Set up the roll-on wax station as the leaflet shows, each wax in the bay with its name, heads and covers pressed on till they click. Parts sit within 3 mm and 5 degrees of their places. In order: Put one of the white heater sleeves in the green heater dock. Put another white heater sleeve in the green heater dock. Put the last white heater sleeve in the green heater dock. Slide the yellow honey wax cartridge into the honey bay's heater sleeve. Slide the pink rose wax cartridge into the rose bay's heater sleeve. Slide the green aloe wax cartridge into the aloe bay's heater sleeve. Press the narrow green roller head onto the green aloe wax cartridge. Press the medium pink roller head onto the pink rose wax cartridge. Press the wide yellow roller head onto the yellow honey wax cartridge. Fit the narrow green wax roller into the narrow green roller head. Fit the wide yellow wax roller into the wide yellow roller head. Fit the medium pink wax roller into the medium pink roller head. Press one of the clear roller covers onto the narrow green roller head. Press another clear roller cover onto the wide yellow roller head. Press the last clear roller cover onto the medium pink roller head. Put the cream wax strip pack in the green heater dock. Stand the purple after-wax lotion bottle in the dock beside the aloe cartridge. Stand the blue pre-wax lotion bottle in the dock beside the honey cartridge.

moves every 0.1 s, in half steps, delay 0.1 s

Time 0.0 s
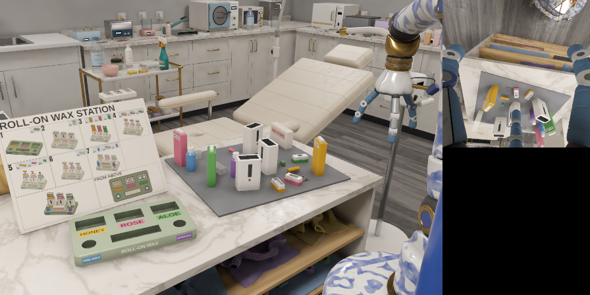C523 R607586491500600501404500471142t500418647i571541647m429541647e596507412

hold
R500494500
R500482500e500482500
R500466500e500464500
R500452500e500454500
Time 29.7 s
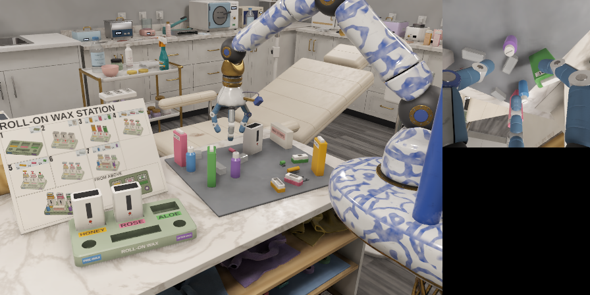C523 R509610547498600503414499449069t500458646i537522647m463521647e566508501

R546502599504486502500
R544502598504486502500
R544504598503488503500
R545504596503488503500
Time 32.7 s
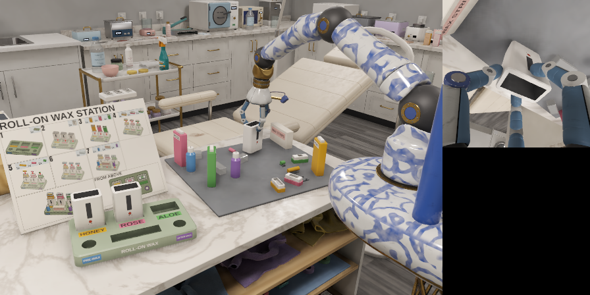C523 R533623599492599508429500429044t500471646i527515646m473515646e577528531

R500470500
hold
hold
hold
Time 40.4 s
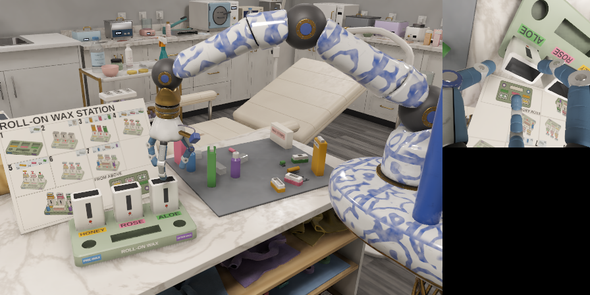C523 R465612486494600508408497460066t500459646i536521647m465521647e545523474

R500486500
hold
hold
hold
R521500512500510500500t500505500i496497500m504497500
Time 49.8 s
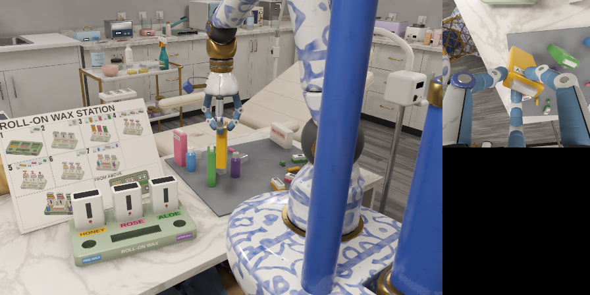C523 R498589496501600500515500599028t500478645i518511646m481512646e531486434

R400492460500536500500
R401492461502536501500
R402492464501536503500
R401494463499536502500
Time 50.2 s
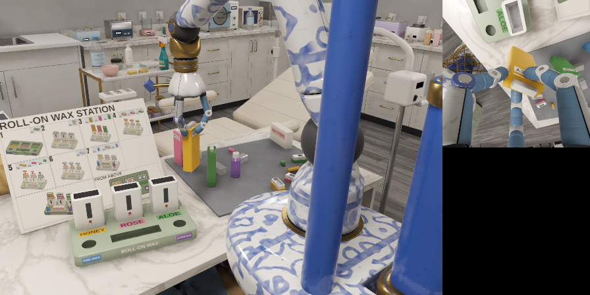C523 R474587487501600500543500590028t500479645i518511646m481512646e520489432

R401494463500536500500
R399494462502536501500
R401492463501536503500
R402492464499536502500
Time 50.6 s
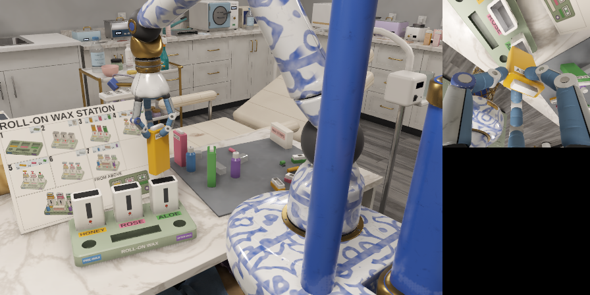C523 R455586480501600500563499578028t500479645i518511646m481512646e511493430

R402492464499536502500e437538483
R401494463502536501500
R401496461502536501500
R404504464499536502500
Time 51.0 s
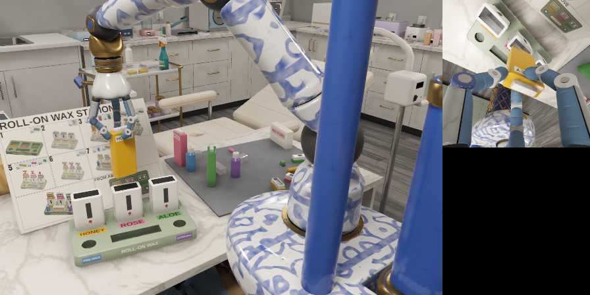C523 R434584472501600499581500558028t500479645i518511646m481512646e498502427

R410510467499534502500
R434522477501524503500
R460528487501514503500
R485520495499506502500
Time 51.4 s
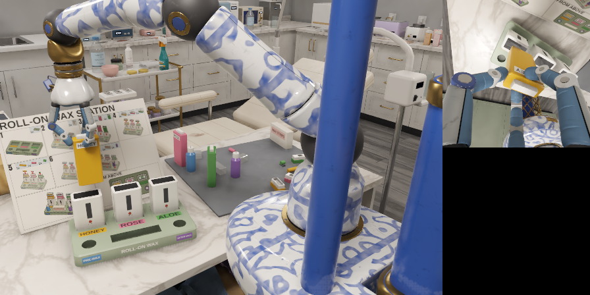C523 R415588465501600499593500537028t500479645i518511646m481512646e485515427

hold
Rt500509497m518493492
hold
R500500500
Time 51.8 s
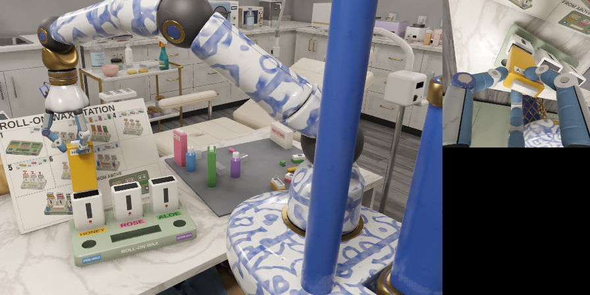C523 R414590465500600499593500536028t500479645i518511646m481512646e485515427

R498506499
R498514499501502498500
R499520502
R501520503
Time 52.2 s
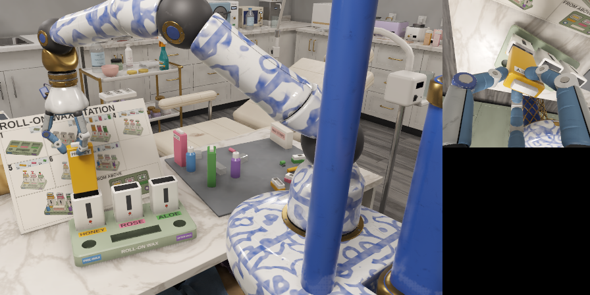C523 R414591464500600499593500536028t500479646i519511646m481512646e484516427

R502520501
R501518498
R500512500
hold
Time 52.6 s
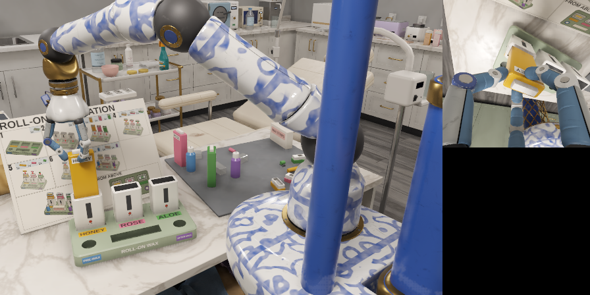C523 R414596465501600499594500535028t500479646i519512646m481512646e483517427

hold
hold
R500518500
R500538500
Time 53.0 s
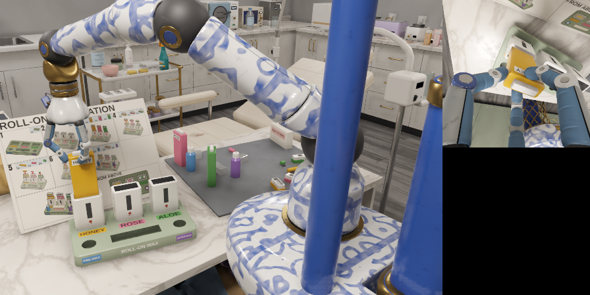C523 R414596465501600499594500535028t500479646i519512646m481512646e483518427

R500554500i484495493m518493491
R501560498
R503558499
R502550501
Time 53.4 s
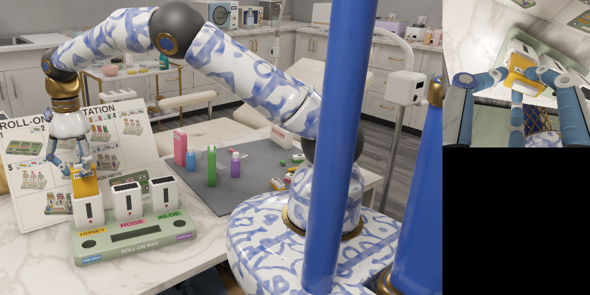C523 R414608464501600499594499535028t500479646i519512646m481513646e480522427

R500540500
R500532500
R500518500
hold
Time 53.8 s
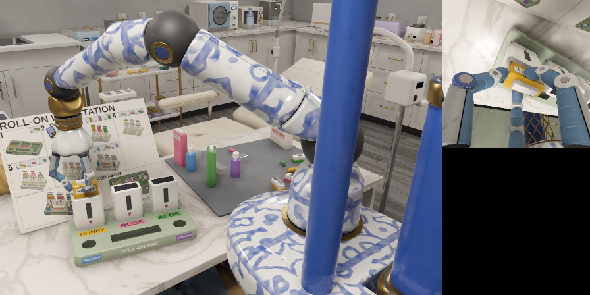C523 R414617465501600499594499535028t500479646i519512646m481513646e478524427

Rt500508497i485496494m517493492
hold
Rt500506498i488497496m513495494
Rt500502499i496499498m505498498
Rt500499500i501500500m499500500
Rt500498500i501500500m499500500
Rt500498500i501501500m499501500
Rt500497500i502501500m499501500
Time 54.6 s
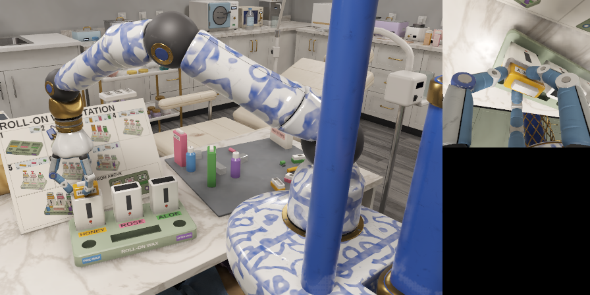C523 R414617465501600499594500535032t500477646i520513646m479514647e478524427

Rt500494500i505503500m495503500
Rt500492500i507504500m493504499
Rt500493501m494502500
Ri504501500
R502496501
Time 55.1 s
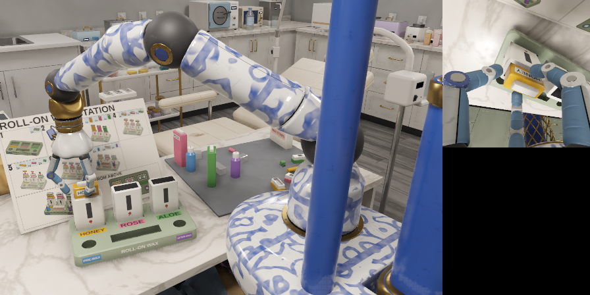C523 R414617465501600499594500535046t500470646i526516646m473517646e478524427

R504474502500498500500t500499500
R509446504501494498500
R527430514501484498500
R545428526502474496500
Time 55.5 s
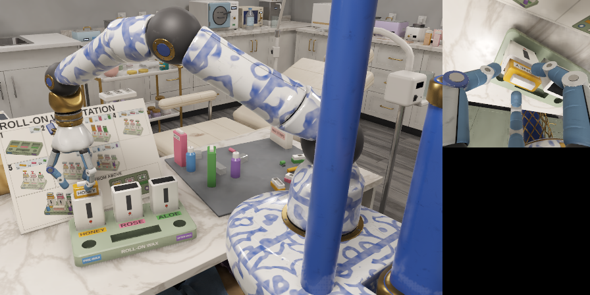C523 R414611465501600500593499537049t500468647i528516646m472516647e480522427

R561444536502468496500
R566460540502464496500
R568476539502462495500
R566482538502462495500
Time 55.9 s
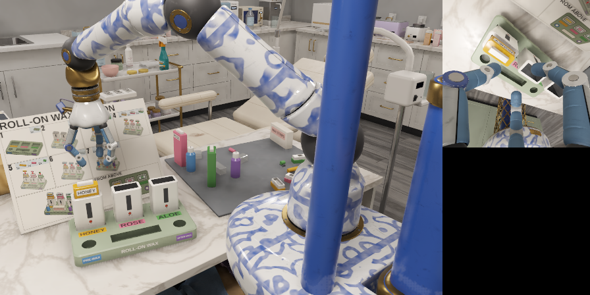C523 R428599473502600502581497559049t500467647i528516646m472516647e491509429

R566484538502460495500
R567484541504462495500
R567484542504462495500
R564484543503462497500
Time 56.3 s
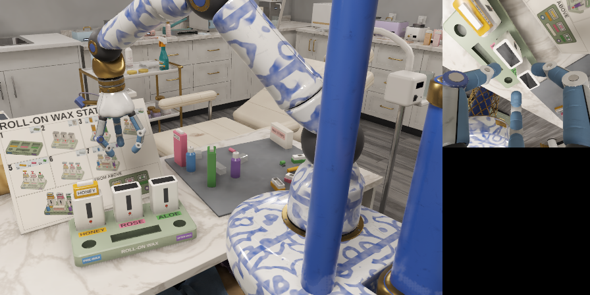C523 R440596480504600505563493577049t500467647i528516646m472516647e497503431

R561484551503462497500
R554484556503462497500
R545484566505462498500
R539486574505462498500
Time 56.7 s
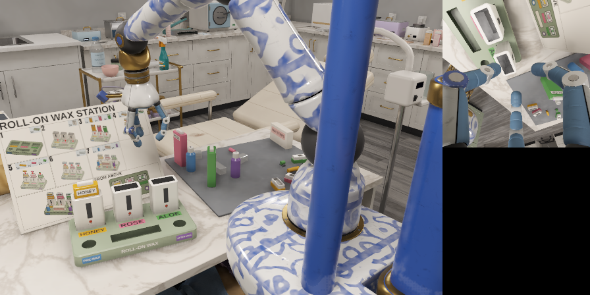C523 R454592492504599509536490593049t500467647i528516646m472516647e506497436

R535486585505462498500
R527486593504462500500
R521484601504462500500
R517486606504464500500
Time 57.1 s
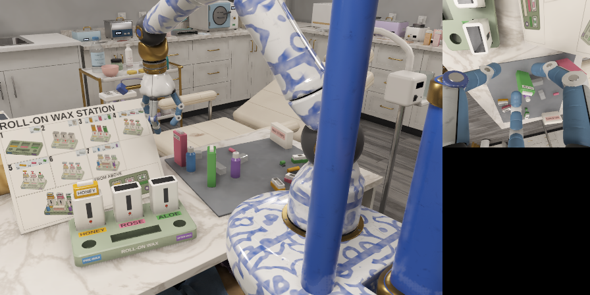C523 R460590508502599513512487598049t500467647i528516646m472516647e508498442

R513486609504464500500
R513486610505462502500
R513486609505462502500
R514490607505462502500
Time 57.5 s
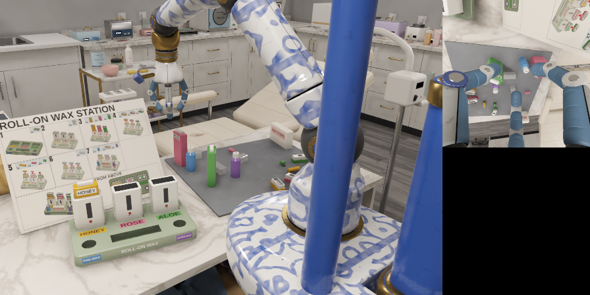C523 R463586531498599516485484598049t500467646i528516646m472516647e508504456

R513502609505464502500
R512516608505466504500
R508544595505470504500
R505570579505474504500
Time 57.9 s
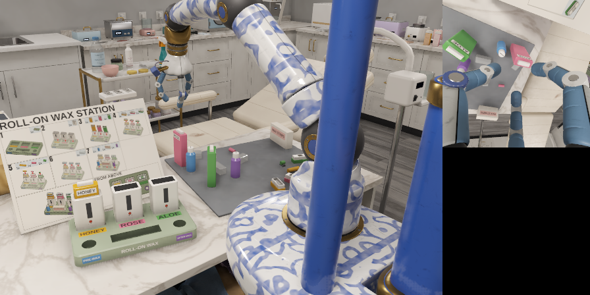C523 R466586554493598517460481590049t500467646i528516646m472516647e510516472

R500590555504482502500
R497596531504492502500
R495586515
R495564507
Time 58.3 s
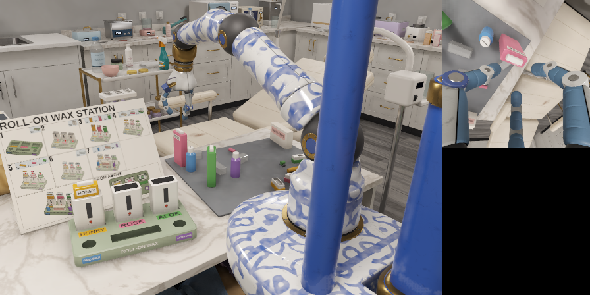C523 R467606567489598518449479583049t500467646i528516646m472516647e510532484

R497534501
hold
hold
hold
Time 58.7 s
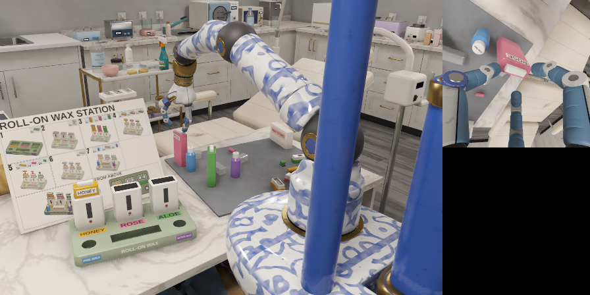C523 R466612567489598519449478583049t500467646i528516646m472516647e509534484

hold
hold
R498500499
hold
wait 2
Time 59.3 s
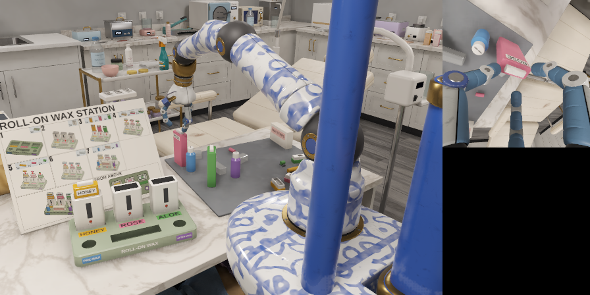C523 R466612567489598519449478583049t500467646i528516646m472516647e509533484

R506518496500498500500t500505500i496498500m505497500
R510538493500496500500
R510544493t500505500
R505538498t500505500i496498500m505497500
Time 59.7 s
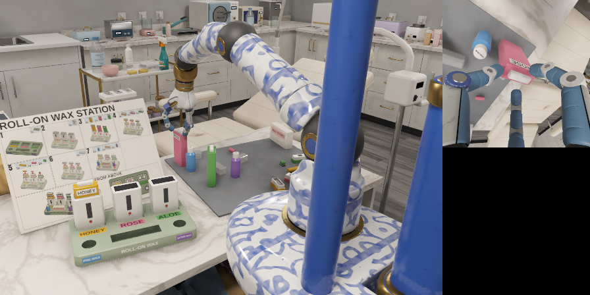C523 R467617566488598519448478582041t500472646i525515646m476514647e509533484

R503522499t500505500i496498500m505497500
Rt500505500
Rt500505500i496498500m505497500
Rt500499500i496498500m501499500
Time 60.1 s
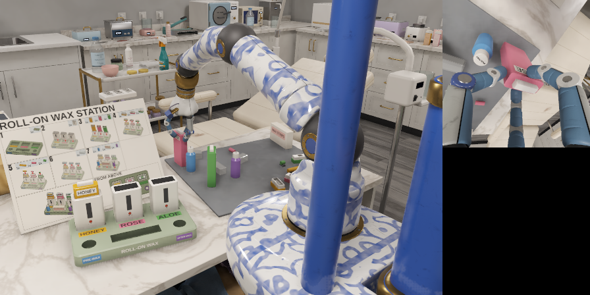C523 R468621566488598519448478582031t500477647i521513646m480512647e509535485

Rt500501500i499499500m502499499
Rt500506497i494497497m507496496
Rt500511496i489493495m513493494
R500498500t500513495i485491493m516491492
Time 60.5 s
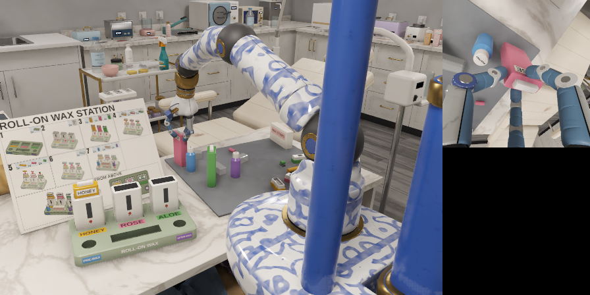C523 R468621566488598519448478582028t500479646i520512646m481511646e509535485

R500486500e495498498
R500472500e496492494
R500462500i486493493e501486494
R500458500
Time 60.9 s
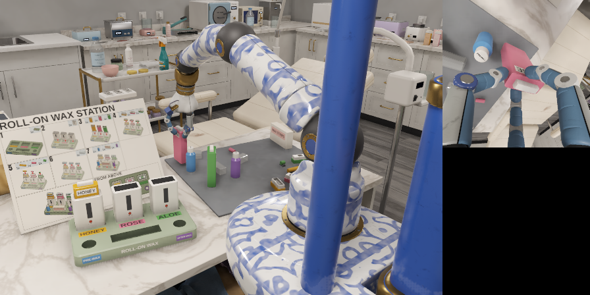C523 R468617566488598519448478582027t500479646i520511646m482510646e509533484

R500472500
hold
hold
hold
R500472500
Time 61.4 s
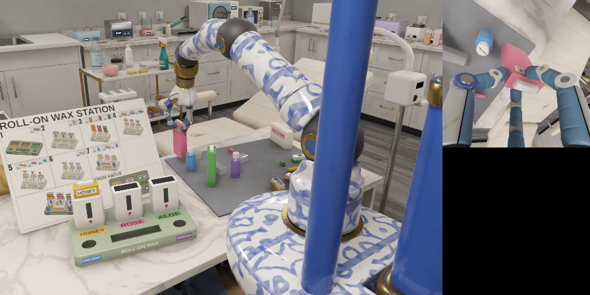C523 R468613566488598519448478582027t500479646i519511646m482510646e509532483

R501444498
R502416490500498500500
R504404482500494500500
R505402465498490499500
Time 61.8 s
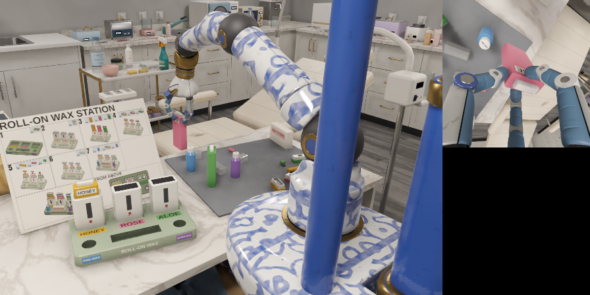C523 R468603565488598519447478582027t500479646i519511646m482510646e510527482

R506412446498484499500i486493493m516493493
R507432424500478500500
R508454407498474499500
R509474395498470499500
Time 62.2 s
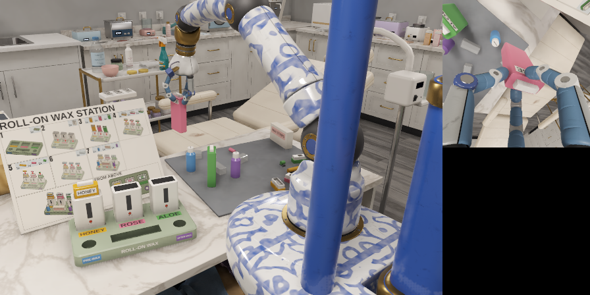C523 R469586555486597518439478576027t500480646i520511646m482511646e514513472

R510490393498468499500
R511498391498468499500
R511500391496468498500
R508500392496466498500
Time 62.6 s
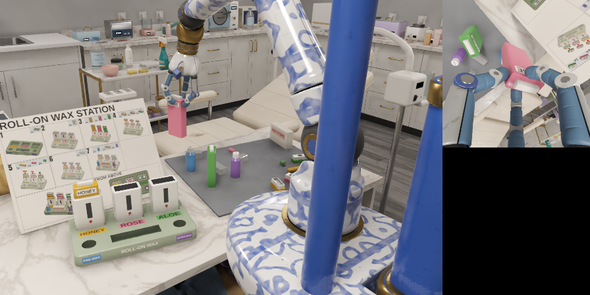C523 R471582530482597514422478558027t500480646i520511646m482511646e524495454

R506500393498466499500
R499500397498466499500
R490502404496464498500
R481502413496462498500
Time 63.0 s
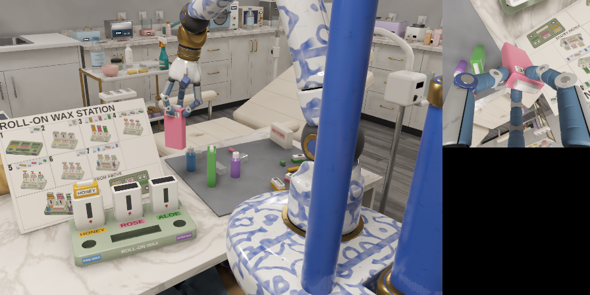C523 R471583510480598510411478540027t500480646i520511646m482511646e529490445

R472502424498462499500i485494493
R463502436498462499500
R456500446498462499500
R452502455498462499500
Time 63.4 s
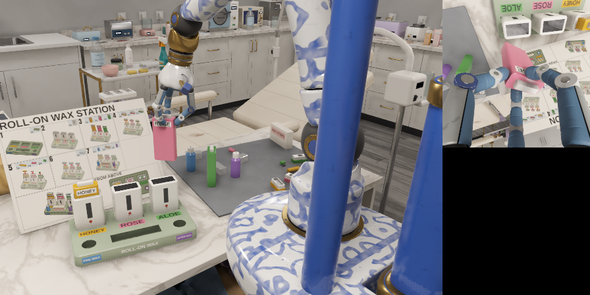C523 R465583492480598503403479511027t500480646i519512646m482511647e530488440

R447502461498462499500
R444502462498462499500
R442504463499464502500
R444510464499464502500
